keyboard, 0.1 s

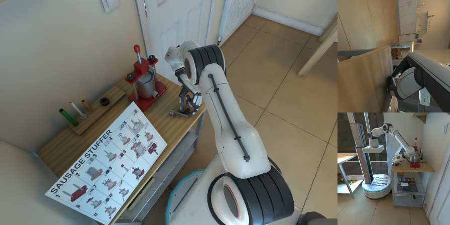R 61 833 512, -26 73 -64, 93 1 -37, 19, tips 21 38 177, 21 94 178, 9 62 105, -14 57 94, -30 55 85. Base. Camera 1614, -4 86 52, 100 5 0

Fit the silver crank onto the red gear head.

> f1 x1
